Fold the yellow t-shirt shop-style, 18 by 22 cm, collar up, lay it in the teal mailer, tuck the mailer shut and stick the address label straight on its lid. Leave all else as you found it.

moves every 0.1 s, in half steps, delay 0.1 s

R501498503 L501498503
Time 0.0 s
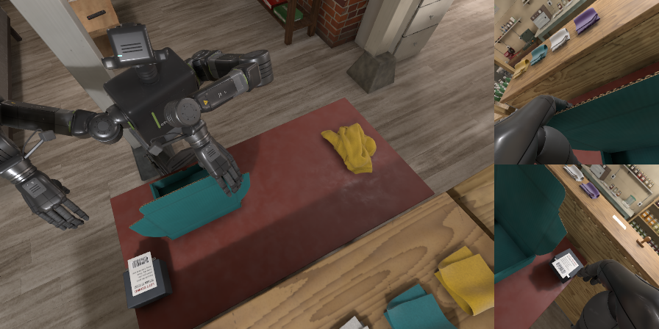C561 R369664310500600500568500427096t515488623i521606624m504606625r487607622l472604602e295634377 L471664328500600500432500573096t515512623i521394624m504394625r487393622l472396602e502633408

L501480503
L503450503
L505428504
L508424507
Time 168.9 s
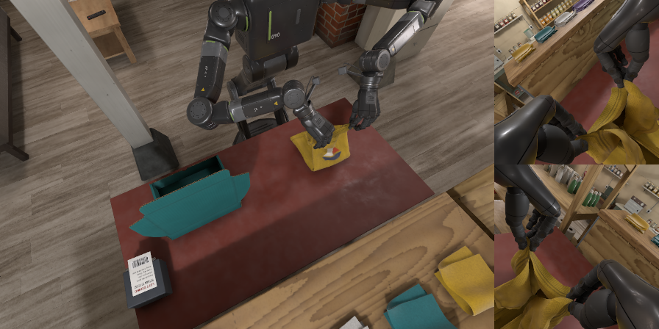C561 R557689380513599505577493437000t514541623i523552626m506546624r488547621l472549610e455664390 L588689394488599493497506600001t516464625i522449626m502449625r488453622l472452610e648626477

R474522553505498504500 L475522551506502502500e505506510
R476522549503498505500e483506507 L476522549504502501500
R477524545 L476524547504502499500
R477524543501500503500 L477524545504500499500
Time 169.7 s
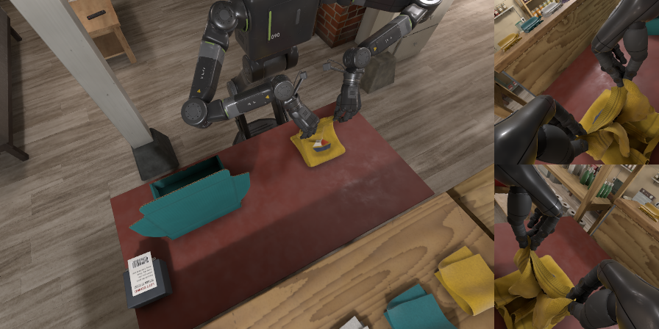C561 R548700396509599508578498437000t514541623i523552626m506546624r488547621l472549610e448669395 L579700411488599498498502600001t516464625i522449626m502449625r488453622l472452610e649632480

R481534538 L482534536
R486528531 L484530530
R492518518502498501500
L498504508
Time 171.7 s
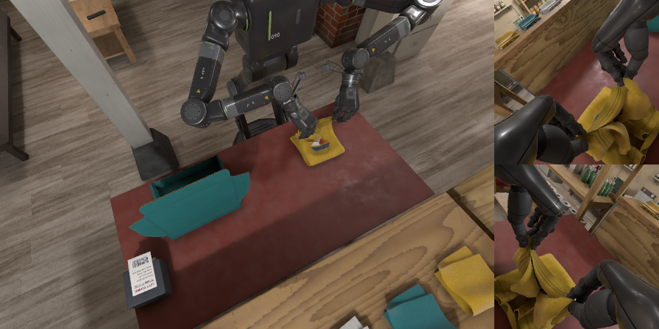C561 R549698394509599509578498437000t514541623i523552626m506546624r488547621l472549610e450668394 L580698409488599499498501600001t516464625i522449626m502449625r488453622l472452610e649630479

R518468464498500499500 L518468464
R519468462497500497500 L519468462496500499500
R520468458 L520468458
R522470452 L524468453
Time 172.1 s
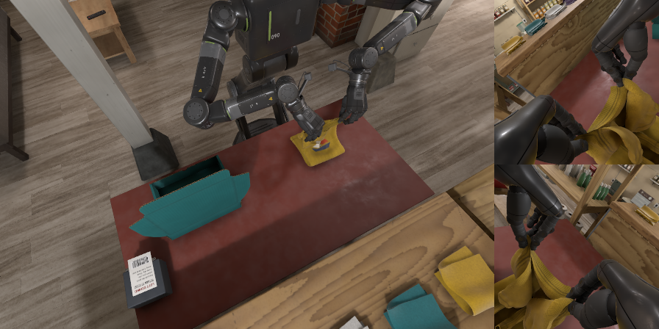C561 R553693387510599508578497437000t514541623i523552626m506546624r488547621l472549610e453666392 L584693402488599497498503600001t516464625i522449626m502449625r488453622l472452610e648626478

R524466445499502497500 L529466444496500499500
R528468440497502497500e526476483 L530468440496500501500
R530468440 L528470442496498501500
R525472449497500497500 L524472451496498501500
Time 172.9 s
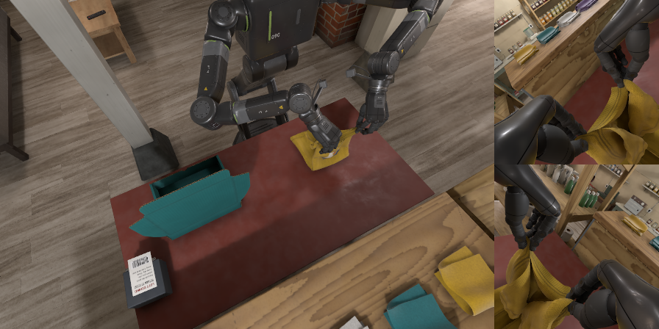C561 R561686370513599505577493437000t514541623i523552626m506546624r488547621l472549610e459662388 L592686385488599493497506600001t516464625i522449626m502449625r488453622l472452610e646624473

R481548540501500503500 L481546540
R477544545 L477544545503500499500
R478540548503500503500 L476540547504500499500
R476538549 L476538549
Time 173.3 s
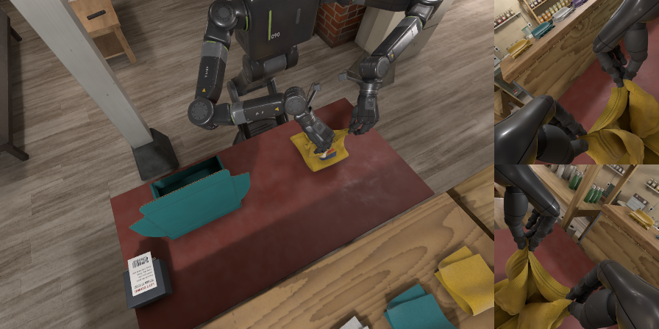C561 R558695377512599506577494437000t514541623i523552626m506546624r488547621l472549610e455666392 L588695392488599494497506600001t516464625i522449626m502449625r488453622l472452610e647629475

R476538549503500503500 L476538549504502501500
R476538547 L478538548504502499500
R479536544501498503500 L479536544e501520504
R480536542501498503500 L480536542504500499500
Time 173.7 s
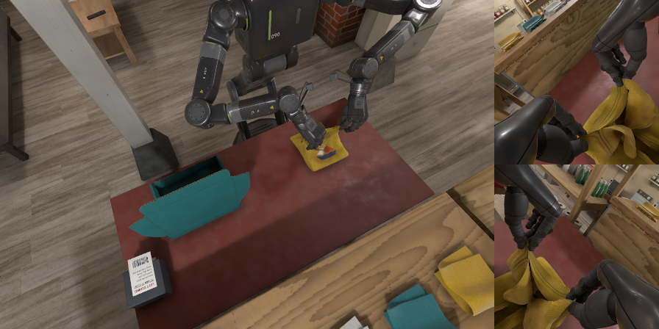C561 R553703386510599507577497437000t514541623i523552626m506546624r488547621l472549610e451670395 L584703401488599497498503600001t516464625i522449626m502449625r488453622l472452610e648634477

R480536542503498503500 L479534539
R481534538503500503500 L481534540504500501500
R481532538e486510512 L481534538
R481530538501500503500 L481532538
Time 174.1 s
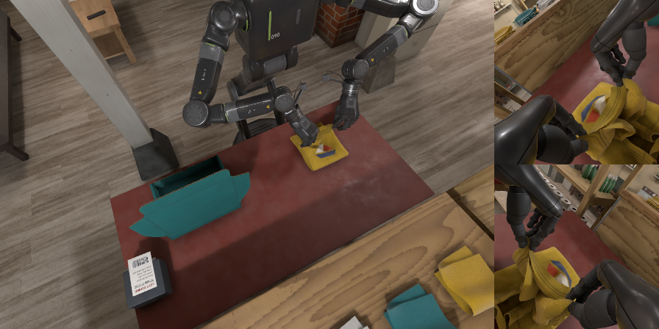C561 R550709393509599509578499437000t514541623i523552626m506546624r488547621l472549610e448673398 L581709408488599499498501600001t516464625i522449626m502449625r488453622l472452610e648638478

R481530538 L482530536
R482528536 L482526536503500499500
R482528536 L482526536e497520503
R482526536 L482526536e496522505
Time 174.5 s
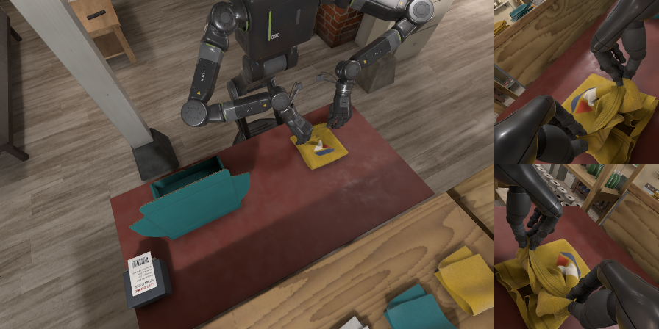C561 R546716400508599509578500437000t514541623i523552626m506546624r488547621l472549610e445676402 L577716415488599500498500600000t516464625i522449626m502449625r488453622l472452610e647644480

R482524534 L485526533e498522508
R489516522 L491516522e500514506
hold
R499500502 L499500504
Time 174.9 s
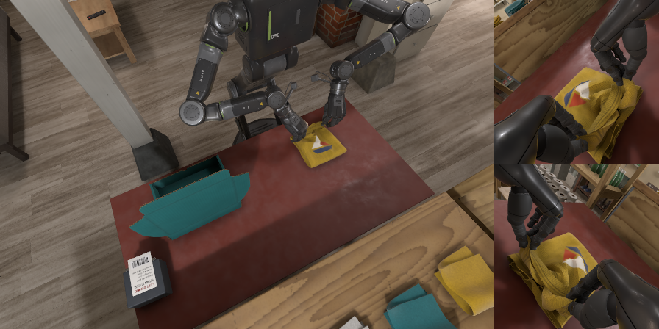C561 R544720406508599509578500437000t514541623i523552626m506546624r488547621l472549610e442678404 L575720421488599500498500600000t516464625i522449626m502449625r488453622l472452610e647647481

hold
hold
L500498500
L499498502498500499500
R496500505499500497500 L498500506496500501500
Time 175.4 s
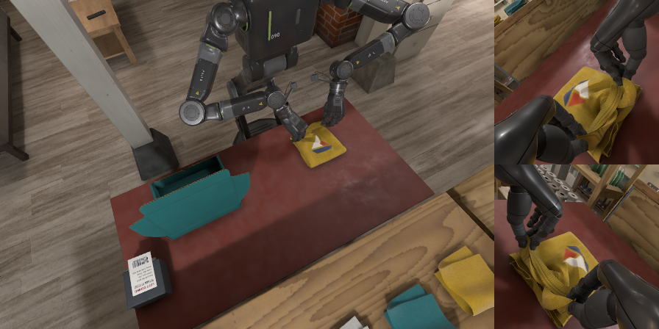C561 R544720406508599509578500437000t514541623i523552626m506546624r488547621l472549610e442678404 L575720421488599500498500600000t516464625i522449626m502449625r488453622l472452610e647647481

R492502510497500497500 L496502511494500500500
R487506515496502494500 L496504518494500500500
R487506515494502494500 L496506520492500499500
R485508514494502494500 L495508522492498499500
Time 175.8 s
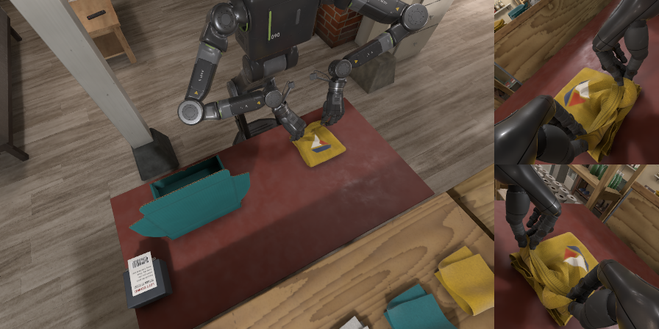C561 R542721408511599507577496437000t514541623i523552626m506546624r488547621l472549610e439679407 L574721423488599495498504600000t516464625i522449626m502449625r488453622l472452610e647650484

R487506515494500494500 L495506522492498499500
R487506515496500494500 L496506518492498499500
R489504513496500494500 L497504516494500500500
R492504510 L496502511496500501500
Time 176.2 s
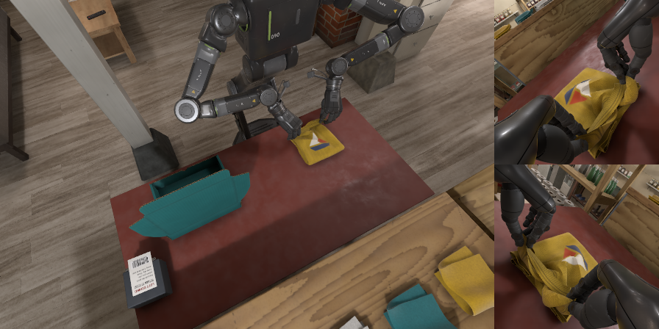C561 R540722410515599503577490437000t514541623i523552626m506546624r488547621l472549610e435679410 L573722426488599490497510599000t516464625i522449626m502449625r488453622l472452610e647654487

hold
L500500500
hold
hold
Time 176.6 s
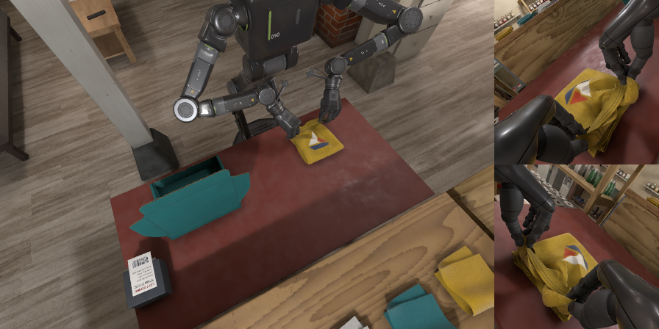C561 R540722411516599503577489437000t514541623i523552626m506546624r488547621l472549610e435680411 L573722427488599489497511599000t516464625i522449626m502449625r488453622l472452610e647654488

R497498501t504527487i496480491m499496498r499503501l500502500 L501500504t503465484i497518492m502507496r500497501l499497500
R495498503501500503500t502508496i498497498m498510502r499511501l497512501 L500500506503502499500t500486494i498501498m501494499r499489501l498488501
R492500504t501483501i499517500m498526502r499522501l498522501 L501500509504502499500t499512499i500480501m501484500r498473501l498476501
R492500504503498503500t501475502i499522500m500532504r500524500l500526500 L501500509t499523500i500476499m501480500r499473500l501473500
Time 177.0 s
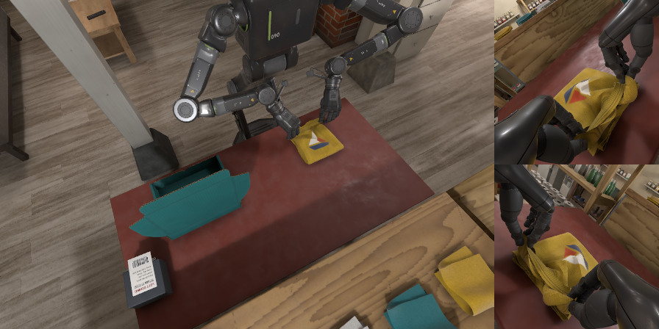C561 R539722411515599503577490437000t515542622i522557627m505554625r487557622l470560611e435679411 L573722428488599490498509600004t516462624i521442627m503442625r487442623l470440611e647654488

R492500506t501470502i498521499m499524501r501517500 L501500509504502501500t499527500i500477498m501483499r501480499
R494498506501498503500t500484500i498519497r501509499l502510499 L499498508t499516500i499487498m501486500r502491499
R494500506501498503500i499508498r500506499l502505499 L498498508502502501500t500504499i500496499m500493500l501496499
R494500504501498503500i500501499l501503499 L498498508503502499500t500499500i500501500
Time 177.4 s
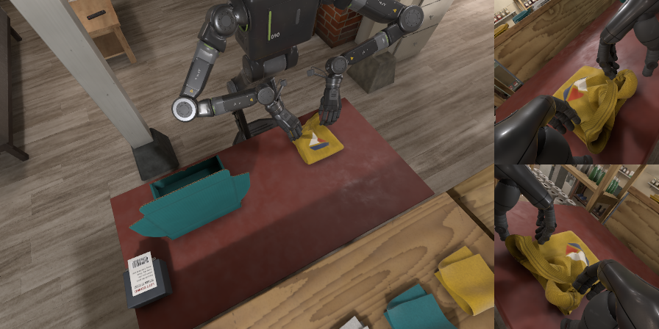C561 R537722412513599505578493438049t515515624i520581624m504578626r488575622l472579610e434679411 L573723430488599492499508600050t515486624i521421625m504422625r488422622l472421610e648653489

R494498504503498503500t500501500i501497501r500503500 L499498508504502499500
R494498506 L499498508
R494498506501498503500 L499500508502502501500e503490499
R494500506501498503500 L499500508502502501500e501492496
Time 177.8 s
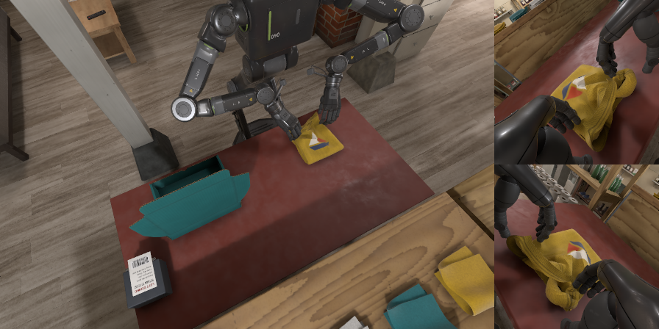C561 R536722413512599506579495439047t515516624i521578625m504578626r487578622l472580609e433678410 L573723431488599495500505600047t515485624i521422625m504422625r488422622l472420609e648653489

R494500504 L500498506504502501500e501490496
R494500504504498501500 L499500508504502499500e502496501
R493498508503494503500 L499498510504506499500
R491498510503492503500 L498498514503508499500
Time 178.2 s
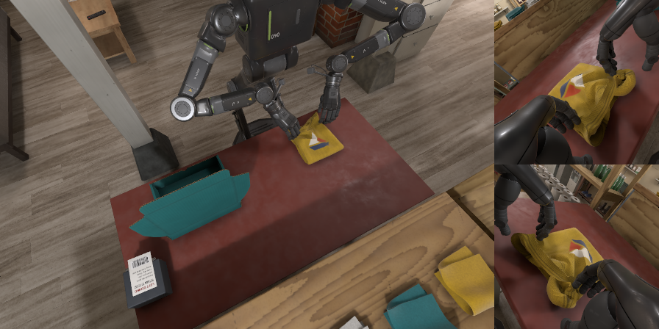C561 R535722415510599508580497440047t516516624i521578625m504578626r487578622l472580609e432677410 L573723433488599497502503600047t515485624i521422625m504422625r488422622l472420609e649651489

R488498511501492503500 L499498516502508501500
R488498511501492503500 L498498518504508501500
R487498513501490503500 L498498518504508499500
R488496511503490503500 L499496516504510499500
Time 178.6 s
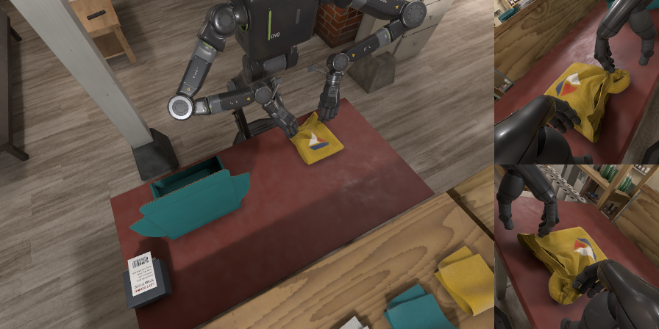C561 R533722417508599509583499445047t516516624i521578625m504578626r487578622l472580609e431675410 L572723436488599500507501600047t515485624i521422625m504422625r488422622l472420609e649650491

R487486506501486503500 L504486514503516499500
R485476499502482501500 L510474509500520500500
R487468496500478500500 L513468506500522500500
R487466494500476500500 L512466508500522500500
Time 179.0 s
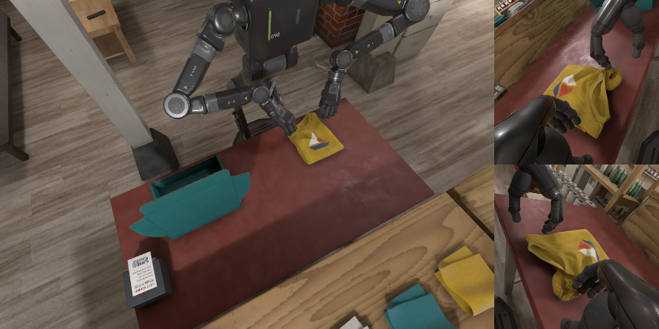C561 R530719417506599511589500454047t516516624i521578625m504578626r487578622l472580609e428670408 L574719439488599502519500598047t515485624i521422625m504422625r488422622l472420609e652644494

R487466496500476500500 L513466506500522500500
R486466491500478500500 L515466505500522500500
R488462477500486500500 L525464495
R492460460497494501500 L537460483501506498500e509444518
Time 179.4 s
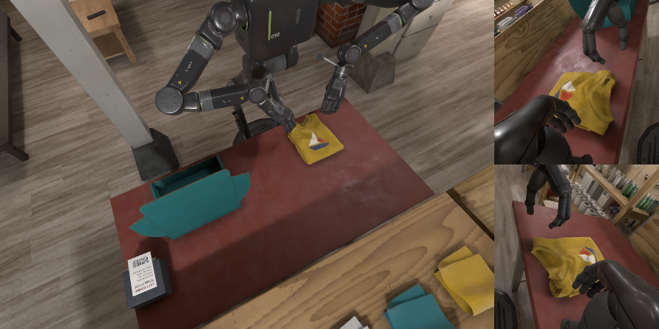C561 R527712416504599511595500467047t516516624i521578625m504578626r487578622l472580609e425662405 L577712440489599503532500595047t515485624i521422625m504422625r488422622l473420609e654635498

R495456446496500501500 L547454473499502496500e505442516
R497452440495500503500 L551450466499500496500e505450523
R498444434495500503500 L552446462497500495500e501462523
R501442433495502503500 L554444459498498493500
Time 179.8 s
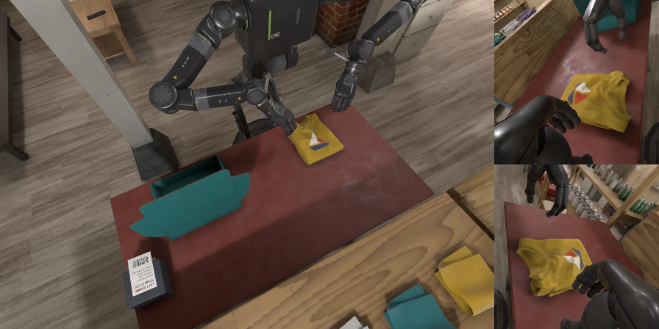C561 R527703405503600508595500468047t516516624i521578625m504578626r487578622l472580609e424655402 L586704434491600503533500595047t515485624i521422625m504422625r488422622l472420609e655626502

R506440430493504502500e509464478 L553442454498496493500
R508442431493508502500e513470479 L552440452498492493500
R509444434493508502500 L545444452498492493500
R510446438493510502500 L543446453498492493500
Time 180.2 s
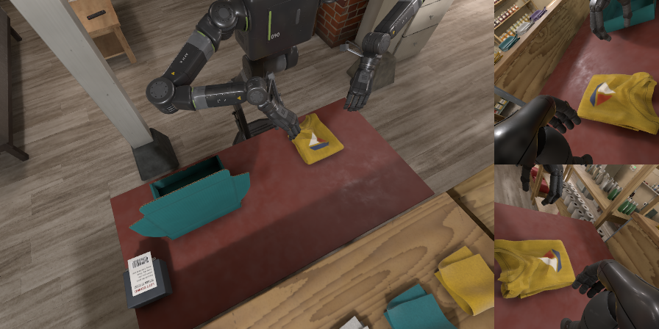C561 R528694393502600504594500465047t516516624i521578625m504578626r487578622l472580609e425650399 L595694426495600501530500596047t515485624i521422625m504422625r488422622l472420609e654620503

R512450445492508504500 L536450455498492493500
R514456452495508503500 L532454460498492493500
R510472470 L519470475
R504486487
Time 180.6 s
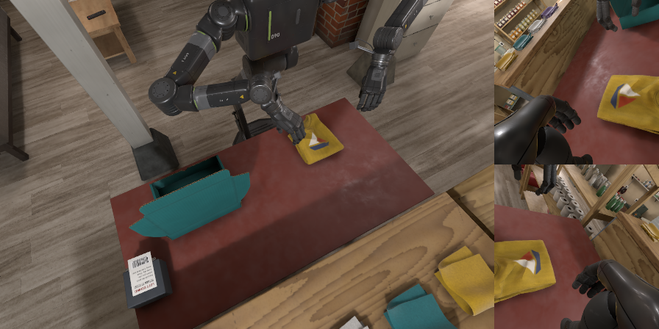C561 R530685382500600501591500459047t516516624i521578625m504578626r487578622l472580609e430647395 L602685417500600500524500597047t515485624i521422625m504422625r488422622l472420609e653614501

hold
hold
hold
hold
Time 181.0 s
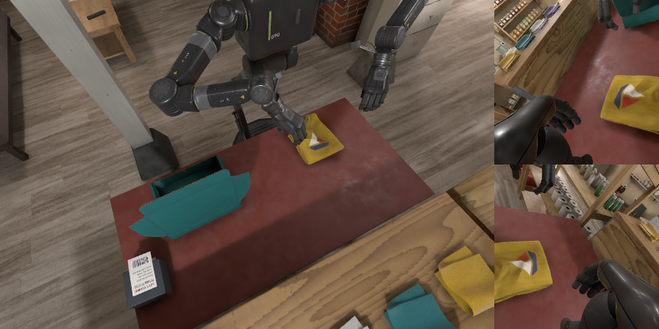C561 R530684381500600501591500459047t516516624i521578625m504578626r487578622l472580609e430647394 L602684417500600500524500597047t515485624i521422625m504422625r488422622l472420609e653614501

L488506486500492500500
L476512471500484500500
L465520459500478500500
L464522457500476500500
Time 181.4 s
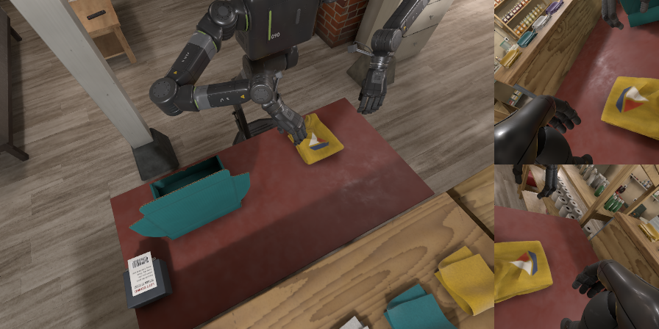C561 R530684382500600501591500459047t516516624i521578625m504578626r487578622l472580609e430647394 L600686414500600500518500598047t515485624i521422625m504422625r488422622l472420609e653614497

L464526457500476500500
L464528457498476499500e476516420
L461534458498474499500
L460536455498472499500
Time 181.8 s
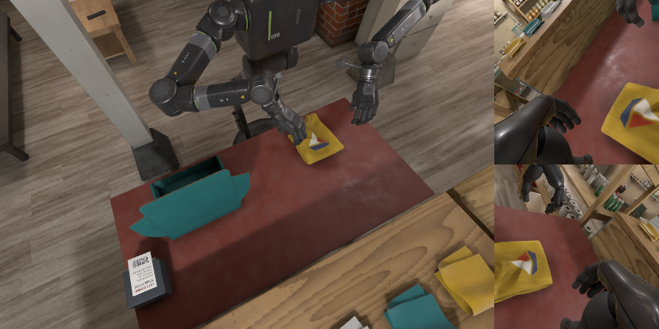C561 R530684381500600501591500459047t516516624i521578625m504578626r487578622l472580609e430647395 L592692404500600500500500600047t515485624i521422625m504422625r488422622l472420609e648618478

L457542457500470500500
L457544457500470500500
L457546457498470499500e453540424
L459550459498472499500e446540426
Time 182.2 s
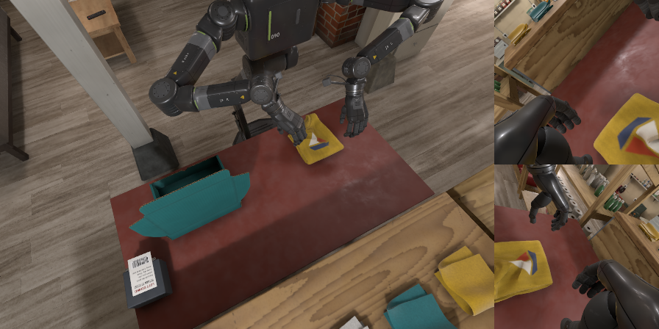C561 R530684381500600501591500459047t516516624i521578625m504578626r487578622l472580609e430647394 L584701395500600500480500598047t515485624i521422625m504422625r488422622l473420609e640625463

L461550460498474499500
L460552462500476500500
L461554464500478500500
L464558467500480500500
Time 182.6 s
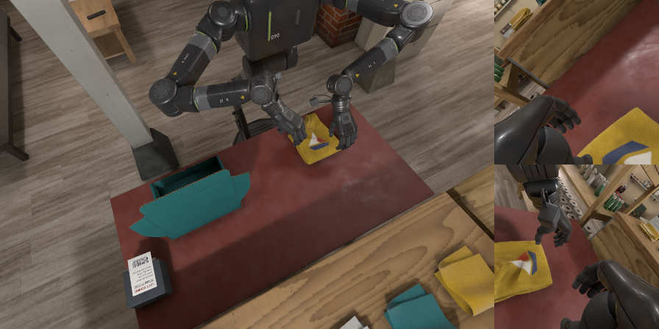C561 R530684381500600501591500459047t516516624i521578625m504578626r487578622l472580609e430647394 L576711387500600501464499593047t515485624i521422625m504422625r488422622l473420609e629634451

L474558477498484499500e452544465
L485556489498488499500e465538478
L494558498e478536491
L499556502
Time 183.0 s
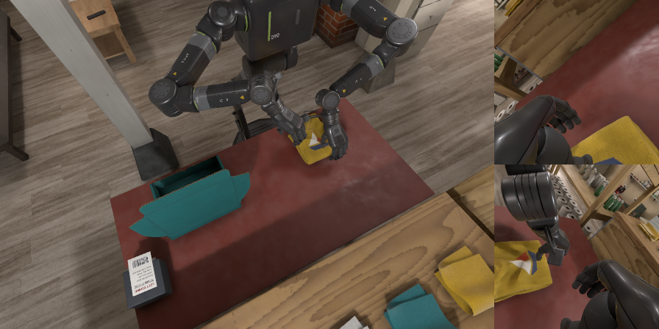C561 R530684381500600501591500459047t516516624i521578625m504578626r487578622l472580609e430647394 L572723383500600500456500590047t515485624i521422625m504422625r488422622l473420609e622642446

L501538503
hold
hold
Lt500499500
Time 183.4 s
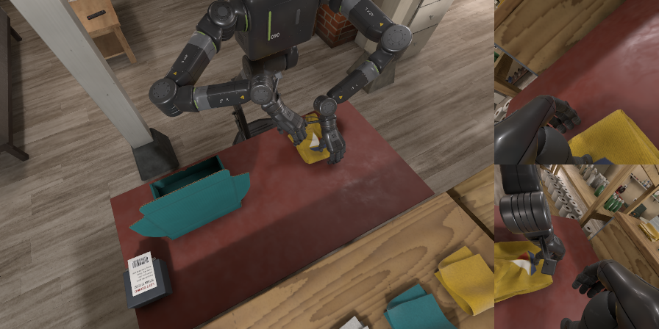C561 R530684381500600501591500459047t516516624i521578625m504578626r487578622l472580609e430647394 L572728383500600500457500590047t515484624i521422625m504422625r488422622l473420609e621645446

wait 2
L501500503t500495500i500504500m500505500r500505500l500505500
L501502504
Lt500495500i500504500m500505500r500505500l500505500
L501500504t500495500i500504500m500505500r500506500l500505500
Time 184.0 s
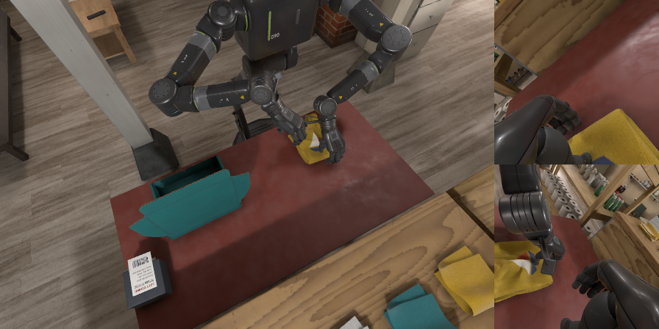C561 R530684381500600501591500459047t516516624i521578625m504578626r487578622l472580609e430647394 L572728384500600500457500590040t515481624i521426625m504427625r488427622l472425609e621645446

L501500504i500504500m500505500r500506500l500505500
Lt500495500m500505500r500506500l500505500
L501500504t500495500i500504500m500505500r500506500l500505500
L501500504t500495500m500505500r500506500l500505500
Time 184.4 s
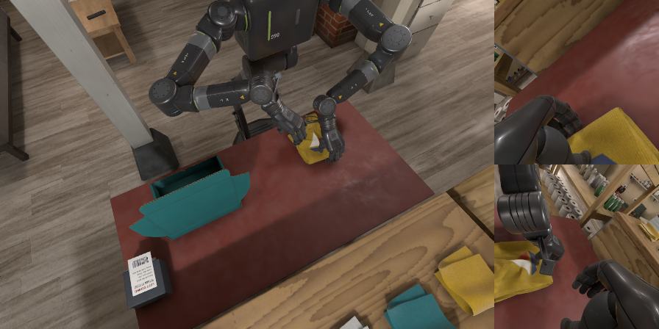C561 R530684381500600501591500459047t516516624i521578625m504578626r487578622l472580609e430647394 L572728384500600500457500590032t515478625i521430625m504433625r488434622l472431609e621645446

Lt500494500i500504501m500505500r500506500l500505500
L501500504t500494500i500504501m500505500r500506500l500505500
Lt500493499i500504500m500505500r500506500l500505500
L499502504t501493500i500507500m500505500r500506500l500505500
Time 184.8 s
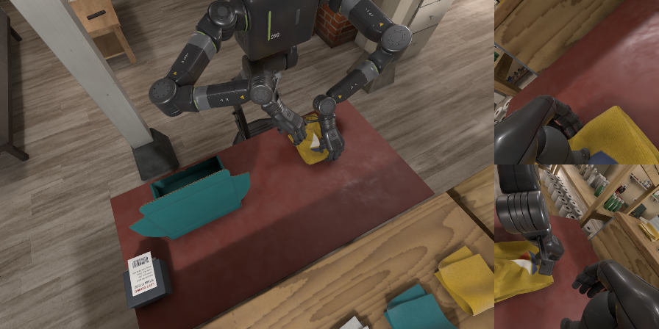C561 R530684381500600501591500459047t516516624i521578625m504578626r487578622l472580609e430647394 L572728384500600500457500590022t515474625i521435626m504439625r488441622l472437609e621645446

L499502504t500493500i500507500m500505500r500506499l500505500
Li500506500m500505500r500506499l500505500
L501500504t501492499i500507499m500505500r500506500l500505500
L501502504t501491499i500507499m500505500l500505500
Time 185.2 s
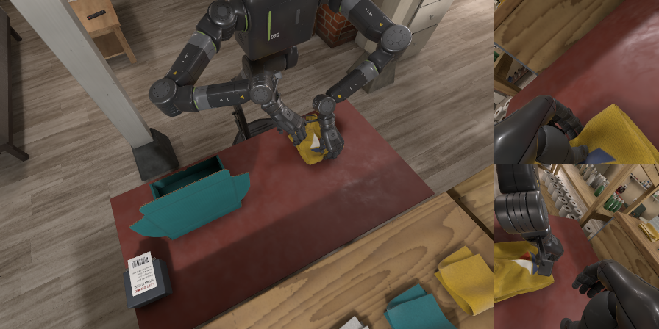C561 R530684381500600501591500459047t516516624i521578625m504578626r487578622l472580609e430647394 L571728385500600500457500590012t514470625i521442626m504444626r488448622l472443609e621646446

Lt501491499i500506500m500506500r500505500l501505500
Lt501492500i500506500m500506500l501506500
Lt501497499i500507499m500506499
Lt501494499m500502499
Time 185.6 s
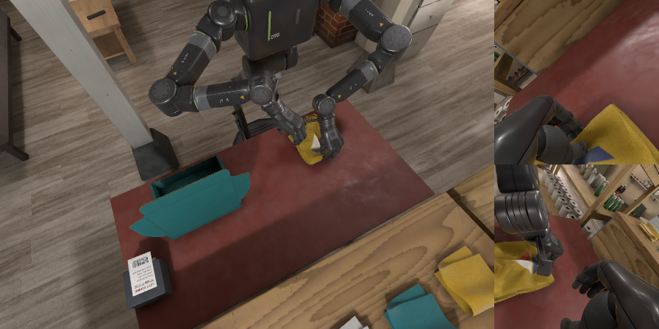C561 R530684381500600501591500459047t516516624i521578625m504578626r487578622l472580609e430647394 L571728385500600500456500590004t514467626i521446627m504449627r488452622l473450609e621646446

Lt502480494i499512496m501506497
Lt504466487i498517493m501509495l500501500
Lt506458480i497521490m501512494
Li497521490
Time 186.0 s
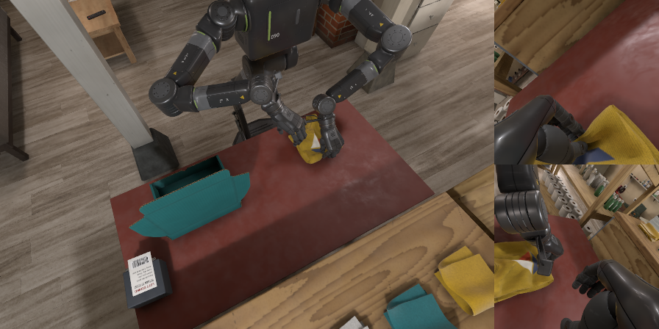C561 R530684381500600501591500459047t516516624i521578625m504578626r487578622l472580609e430647394 L571728385500600500456500590001t514465626i522449626m504450626r488452622l473451609e621646446

hold
R499498502498500499500 L501500504
R490494505497498497500 L501490504498500499500
R479490508496496494500 L500478506496500499500t505460480i497523489m503513494
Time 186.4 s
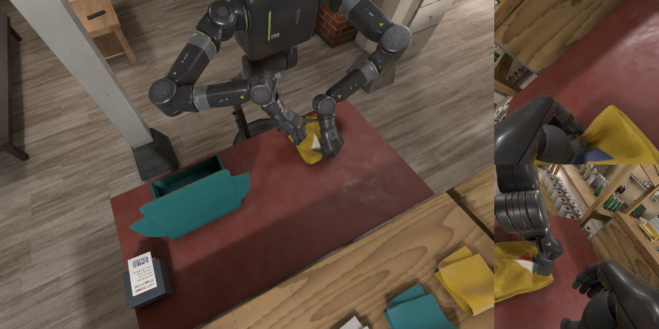C561 R530684381501600500591500459047t516516624i521578625m504578626r487578622l472580609e430647395 L571728385500600500456500590000t514464625i522448626m502450626r488452622l473451609e621646446

R469486511497494491500 L498466506494500498500
R465486512497494491500 L498460508494500498500i497523489e505476497
R461484510497494489500 L498458506495500496500t506460480m502513493
R461484510496494488500 L498458508495500496500
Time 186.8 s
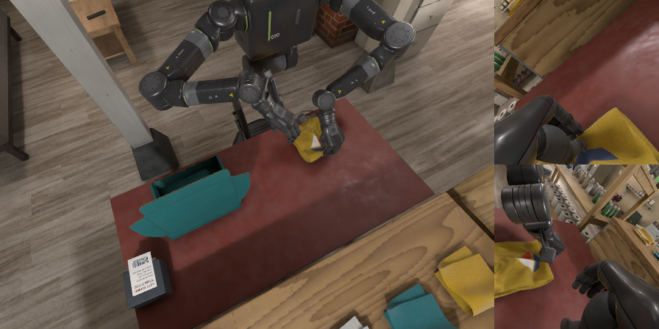C561 R524682383506600498593493463047t516516624i521578625m504578626r487578622l472580609e422645399 L571722386501600497456504590000t514464625i521448626m503450627r488453622l473451609e622643447

R458484512496494488500 L498456508494500498500
R458484512496492488500 L497454510494500498500
R458484512496492488500 L498456512494500498500
R458484512496492488500 L496456513e503474499
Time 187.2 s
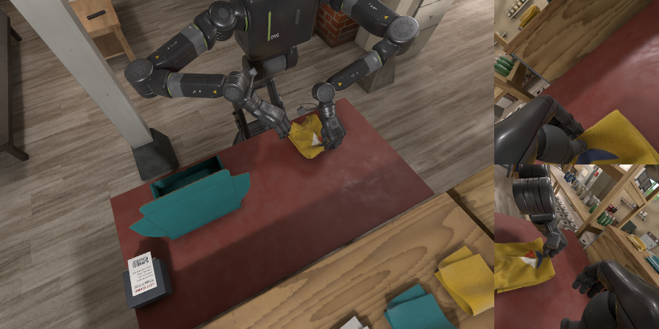C561 R515679384516599495593483468047t516516624i521578625m504578626r487578622l472580609e409637411 L570713387503600493457508590000t514464625i521448626m504450627r488453622l473451609e624638447

R458484512496492488500 L495456515497500497500
R458484512497492489500 L493456515497500497500
R463486511497494489500 L492462516494500498500
R465488510497494489500 L495464515494500498500
